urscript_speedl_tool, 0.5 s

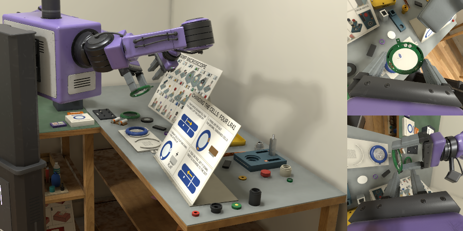R -58 474 1962, -46 72 52, -46 -70 55, 30. L -116 546 1990, 43 77 -47, -43 -28 -86, 90. Base. Camera 742, 1 31 95, 100 -4 0

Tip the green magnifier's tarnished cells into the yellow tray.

speedl(in_tool([0.001, -0.001, 0.001, 0.00, 0.00, -0.01]), a=5) # right
rq_move(174) # right
speedl(in_tool([0.001, -0.006, -0.020, -0.04, 0.08, 0.04]), a=5) # left
rq_move(39) # left
set_base([0.000, 0.000, 0.000])
